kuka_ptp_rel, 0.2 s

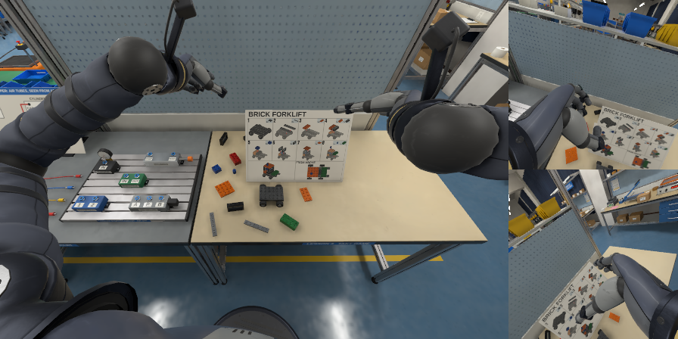R joints 113 44 -99 134 -139 87 -11, 534 -101 1284, 68 56 -48, 62 -79 -4, 96, tips 15 -12 123, 21 106 124, 4 106 125, -13 107 122, -28 104 102. L joints 68 59 -45 129 43 -87 116, 558 221 1272, 55 -51 -66, -70 -71 -5, 29, tips 16 -15 109, 16 -75 108, 6 -44 75, -10 -40 66, -22 -39 60. Torso joints 800. Base. Head 15 50. Camera 125 20 1508, 63 17 -76, 26 -97 0

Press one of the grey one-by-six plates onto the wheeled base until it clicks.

R: PTP_REL {A1 -0.08, A2 0.06, A3 -0.07, A4 0.00, A5 -0.13, A6 -0.07, A7 0.01}
L: PTP_REL {A1 -1.87, A2 -0.52, A3 -1.38, A4 -0.60, A5 2.99, A6 5.36, A7 -4.98}
L: GRIP(15.8)
L: SET_thumb({thumb_x 0.8, thumb_y -6.8, thumb_z -0.4})
L: SET_index({index_x 0.3, index_y 4.1, index_z 0.1})
